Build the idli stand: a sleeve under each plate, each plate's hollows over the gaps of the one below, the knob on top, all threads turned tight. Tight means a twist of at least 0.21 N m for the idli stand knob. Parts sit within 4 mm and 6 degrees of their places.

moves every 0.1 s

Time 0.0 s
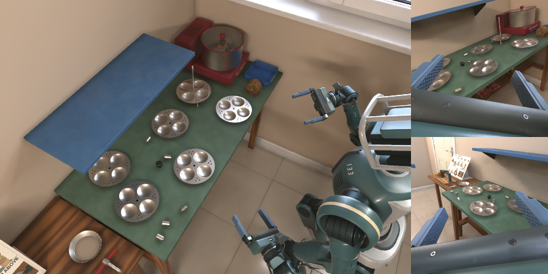C553 R593735456405507470470471591110e684795468 L536750354455507589581544538110e615797294

R500500500500500500495
R495502496505499501500
R487505489514497501485
R475511480524494502500
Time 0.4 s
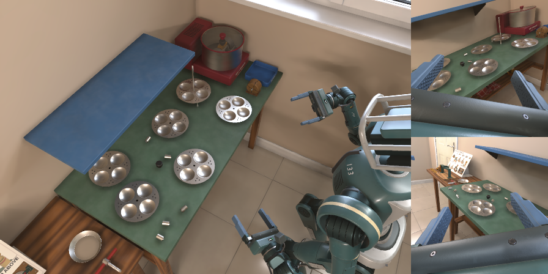C553 R589736453406510469467459585092e683794469 L536750354455507589581544538110e615797294

R463519473531492502484
R458524470535490501500
R459527471536488500490e464486515
R463529475537486498500e464483514
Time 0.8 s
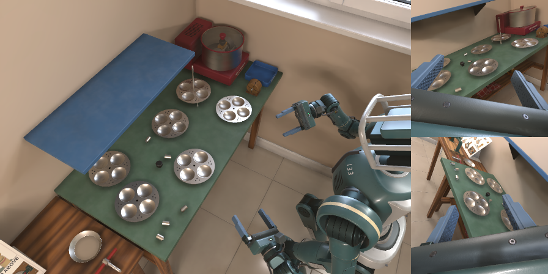C553 R575745442410524463459427555072e671789475 L536750354455507589581544538110e615797294

R467531479536484497492e465480514
R470531482535483496500e466478513
R473531486534482495493e466477511
R476530489533480494500
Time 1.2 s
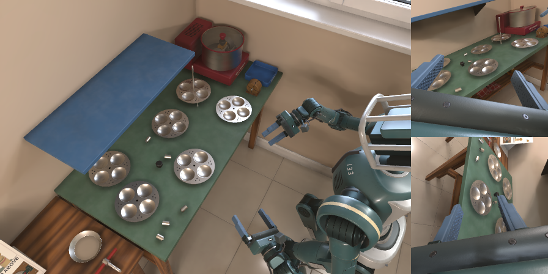C553 R560759433423551461447415494057e657781480 L536750354455507589581544538110e615797294

R478531491533478494493
R481531493531477494500
R483530494530476494494
R484529497529475494500
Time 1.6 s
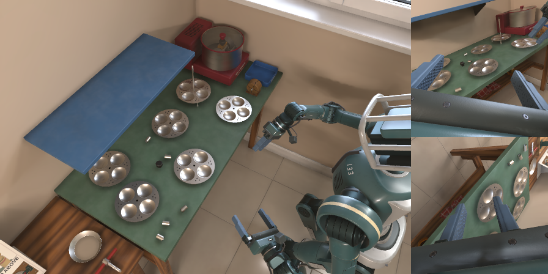C553 R553772430441574466452435441044e643770482 L536750354455507589581544538110e615797294

R485528499528473495500
R487526500524474496500
R490522500520477498500
R494515500513484499500
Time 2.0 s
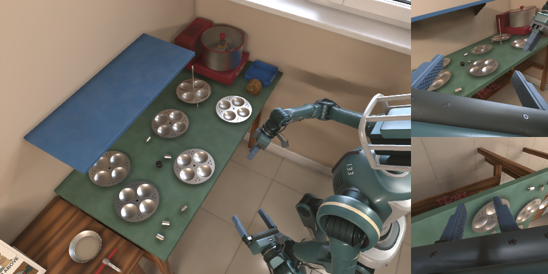C553 R548782430456586475476462411044e634762481 L536750354455507589581544538110e615797294

R498506500506492500500
hold
hold
hold
B503501505
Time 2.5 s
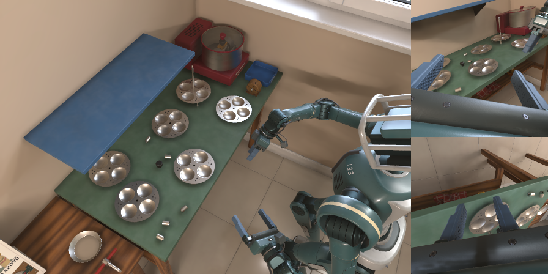C553 R547783430457587476479464409044e633761481 L536750354455507589581544538110e615797294

B512505517
R499501500 B524510533
B536516549
B544520561
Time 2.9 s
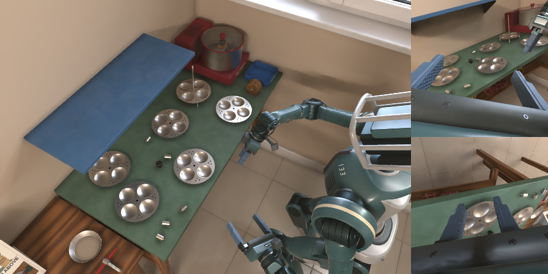C553 R537783425458587473485464408044e614762481 L531750348449507586579545543110e613797294

B549522569
B550523572
B549523571
B545521564
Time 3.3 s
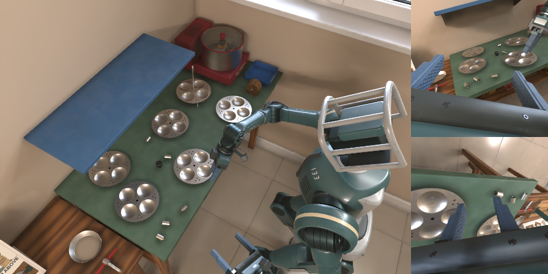C553 R503783403466587464506464407044e571762475 L514750326432507573567544559110e607797292

B537517553
B527512539
B515507522
hold
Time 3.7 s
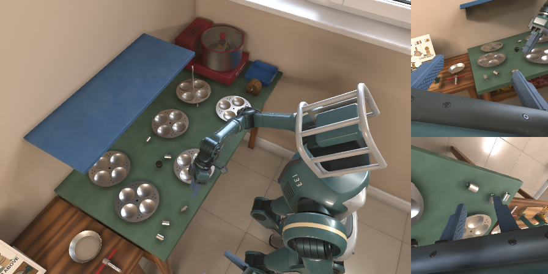C553 R487783387470587460517464408044e545761467 L507751313423507564560544567110e604797290

hold
hold
hold
hold
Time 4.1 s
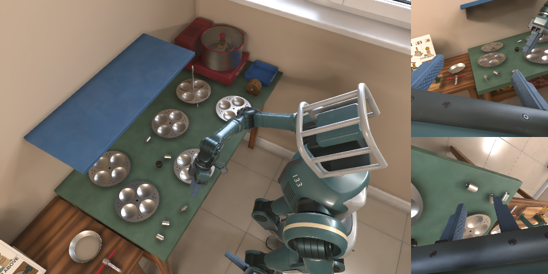C553 R488783387470587460517464408044e546762468 L507750313423507564560544567110e604797290

hold
R496508499506490503500
R492517498513480506500
R488523497517472509500
